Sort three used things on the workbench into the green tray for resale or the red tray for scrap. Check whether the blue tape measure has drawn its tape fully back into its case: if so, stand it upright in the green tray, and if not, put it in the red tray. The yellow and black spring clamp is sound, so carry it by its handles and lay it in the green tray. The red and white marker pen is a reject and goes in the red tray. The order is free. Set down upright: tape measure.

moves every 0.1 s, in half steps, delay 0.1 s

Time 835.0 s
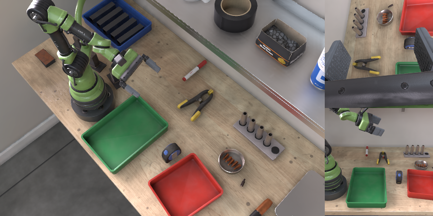C560 R468737409575541449438520424094

hold
R504506501499498504500
R512516505498494511500
R523536513497486524500
R538556520495478539500
R553580531496466550500
R565600539495456560500
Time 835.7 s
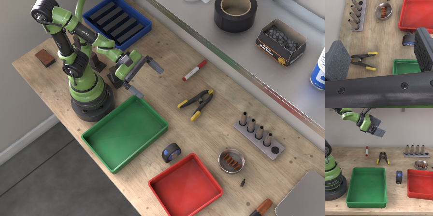C560 R471742410573549452440512421094

R568610544498448560500
R567610545499442555500
R562608544502436549500
R565612547504426546500
R564616548508420542500
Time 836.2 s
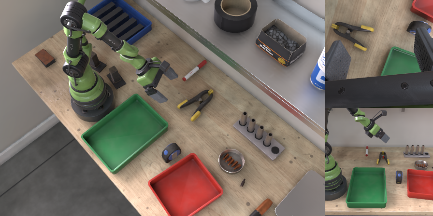C560 R482760417563572471465494407094

R561610546509422532500
R558600543511426521500
R558596543512430508500
R558606543513430501500
R555614543512430495500
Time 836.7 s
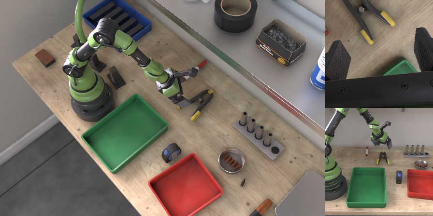C560 R494781426550587504516496401094

R546614535511438491500
R534600528509448490500
R524578518506462490500
R513554512505476491500
R506532505
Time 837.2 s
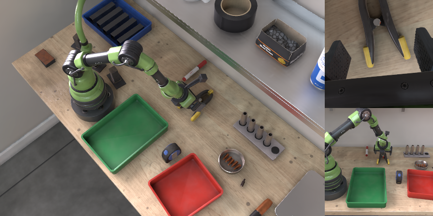C560 R504804434544584532557501418094

hold
hold
hold
hold
R501504499500498500500
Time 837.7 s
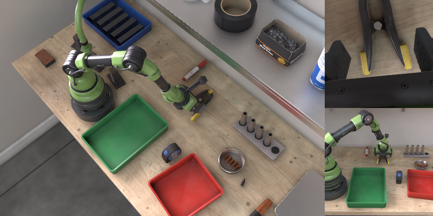C560 R505808434545582536562501421094

R501510499500496500500
R501522501500494497500
R501532501501494496500
R501540501501494496500
R500544500
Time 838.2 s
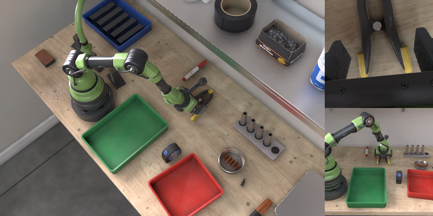C560 R505811434545581537564500423094

R500540500501496499500
R500534500
hold
R500510500
hold
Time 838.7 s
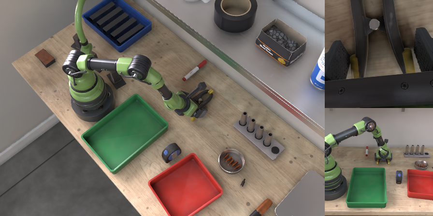C560 R505818434545581539566500424094

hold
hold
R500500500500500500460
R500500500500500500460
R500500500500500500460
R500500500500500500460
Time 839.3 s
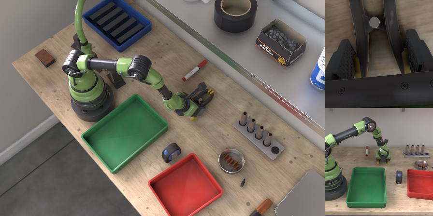C560 R505818434545581539566500424061

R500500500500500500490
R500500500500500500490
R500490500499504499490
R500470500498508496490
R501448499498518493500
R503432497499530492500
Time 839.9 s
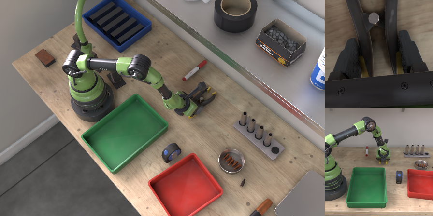C560 R505817434546581538564499423054

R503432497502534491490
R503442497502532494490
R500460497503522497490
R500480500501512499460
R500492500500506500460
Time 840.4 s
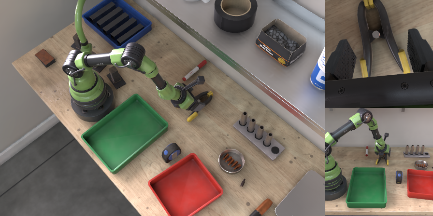C560 R506805434556578528548497413076

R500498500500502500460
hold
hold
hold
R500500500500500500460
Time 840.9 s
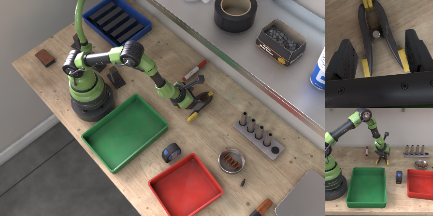C560 R506804434557578527546497411059

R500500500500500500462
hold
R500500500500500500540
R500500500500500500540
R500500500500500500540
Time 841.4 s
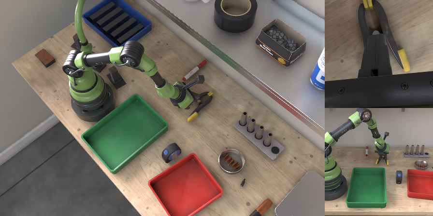C560 R506804434557578527546497411000

R500500500500500500540
R500500500500500500540
R500500500500500500525
hold
hold
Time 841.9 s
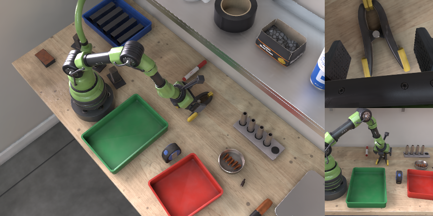C560 R506804434557578527546497411094

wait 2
R497504500500498500500
R494510498500496503500
R490522496499492504500
R490532496500488506500
R491540498500484506500
R493544499500484506500
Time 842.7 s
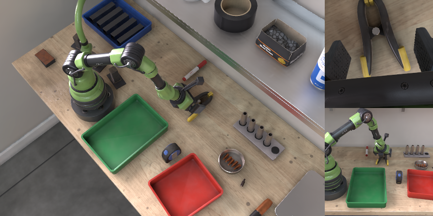C560 R504807433554579529549498413094

R494546500500486506500
R497546500499490504500
R497542500500494503500
R499534499
R500522500
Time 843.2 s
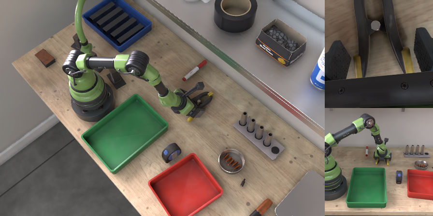C560 R504816433549581533557500418094

hold
hold
hold
hold
R500500500500500500460
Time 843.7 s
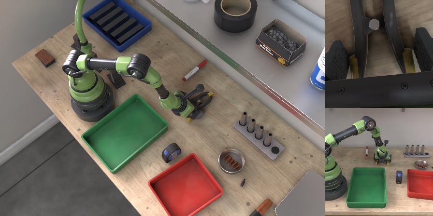C560 R504818433548581534557500418094

R500500500500500500460
R500500500500500500460
R500500500500500500490
R500500500500500500490
R500500500500500500490
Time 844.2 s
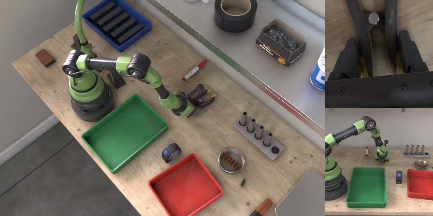C560 R504818433548581534557500418054

R500500500500500500490
hold
R500488500499502499500
R500468500498508496500
R501446499498518493500
R500432497501530493500
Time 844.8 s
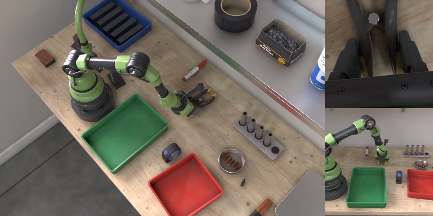C560 R504816433550580532555499417054

R501432496501534493500
R500444497502532494500
R500462497503524497500
R499478499501514499500
hold
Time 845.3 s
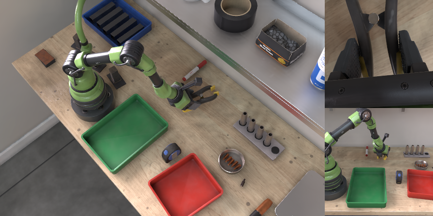C560 R504805433558578522538498407054

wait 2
R500500500
hold
R499496499500504500500
R497488497501508499500
R491474495503520500500
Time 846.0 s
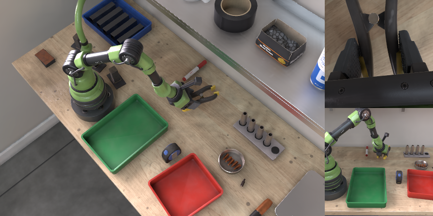C560 R503804433559578521536498407054

R484462491504532498500
R471452485506546500500
R455452479507556501500
R439458473509564505500
R427468468509570505500
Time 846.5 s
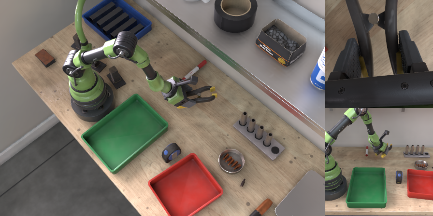C560 R500797431563577509514500401054

R419478465507572507500
R416488466505572507500
R414494464503572508500
R416498466501574508500
R416500466501574508500
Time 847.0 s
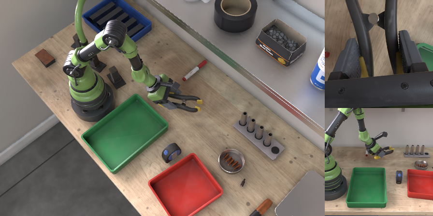C560 R484792424558580484467505406054

R417500467499574507500
R419500468498574506500
R420500470498574506500
R422504471499574504500
R422508471499574504500
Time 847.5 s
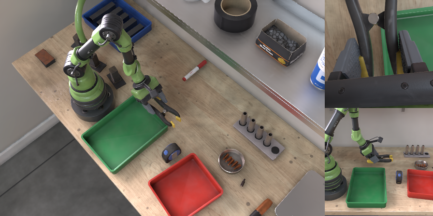C560 R468792418540582459426503433054

R422516474496574504500
R422524476498574506500
R422538479498574506500
R421554484498574506500
R429574490496568504500
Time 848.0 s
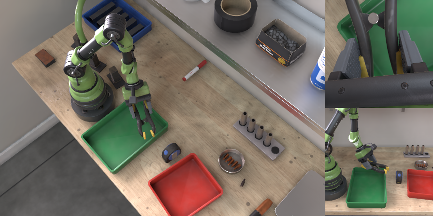C560 R453796413513582445403500477054

R445590496496560502500
R465592501496546499500
R480580501497532497500
R490558502498518496500
R496538502
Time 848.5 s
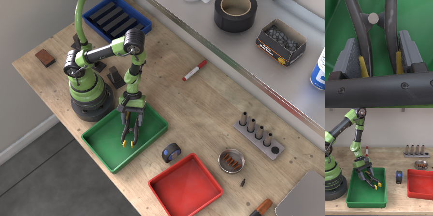C560 R443812412490581442401499516054

R499524501
R501514501
R500508500500500500540
R500504500
hold
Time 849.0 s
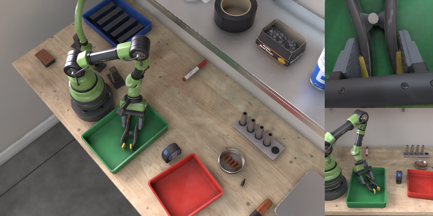C560 R443817412489581443402500519054

hold
hold
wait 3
R500484500500498500500
R503464500501494499500
R516434503503480497500
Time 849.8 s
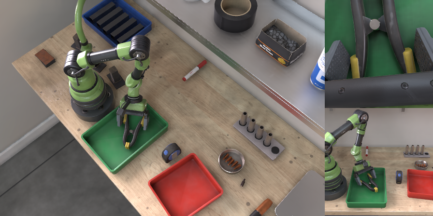C560 R443816412489581442402500519094

R533412511504462493500
R566412529506440490500
R594424548506420487500
R615446569508404485500
R623466587509394487462
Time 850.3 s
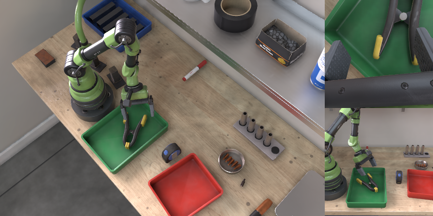C560 R453801417512583446401505486094

R623480603511390488500
R620490612511388488500
R615494620508388488500
R610496624506388487500
R606496628503388487500
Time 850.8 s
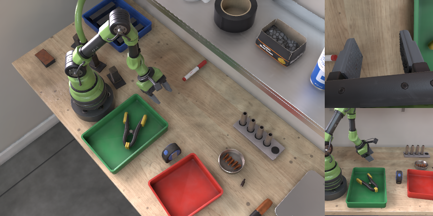C560 R476798436550583475436515424056

R602496630502390486500
R596496630496390483500
R593498630493392481500
R589504629487396478500
R584514625484400478500
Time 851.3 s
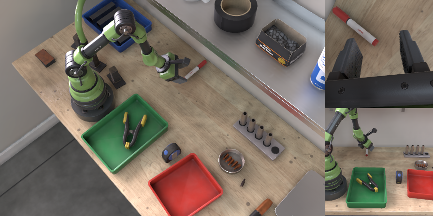C560 R496798461561577516505516401056

R570532608483412480500
R555548583482426484500
R535554555485444490500
R520548531490462494500
R510534516
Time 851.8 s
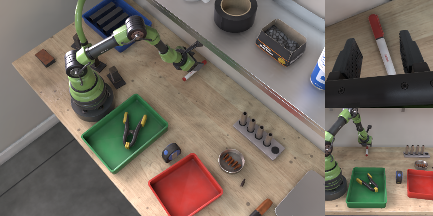C560 R508804479555574539555503417056

R505518507497490497500
hold
R500502500
hold
hold
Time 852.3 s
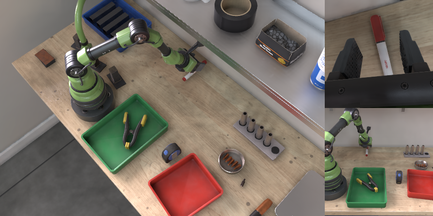C560 R509808480553574541561500420056

R500510500499496501500
R500520500497492503500
R500538500496486504500
R499550499495484503500
R497552500
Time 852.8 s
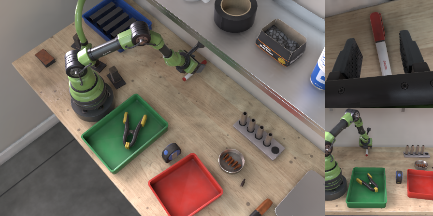C560 R509811480550576542564500423056

R497544500499492501500
R499528501
R500516500
hold
hold
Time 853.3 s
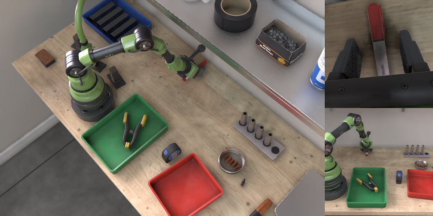C560 R509818480547576544568500427056

hold
hold
R500500500500500500460
R500500500500500500460
R500500500500500500460
R500500500500500500468
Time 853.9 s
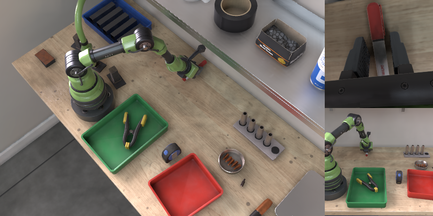C560 R509818480547576544568500427021

hold
hold
R500492500
R500478500500502500500
R501456499500504500500
R501434499501506501500
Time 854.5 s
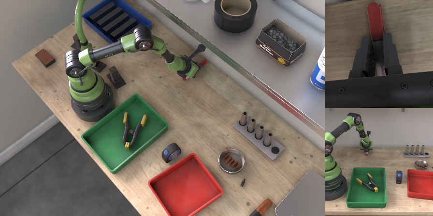C560 R509816480548576544567500426015

R501428496501506501500
R501436493503506500500
R501454493
hold
R501488499500502500500
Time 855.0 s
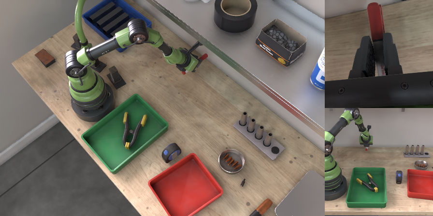C560 R509805479549576543565501424015

R500496500
hold
hold
hold
R502486489500502500500
R503472473500506500500
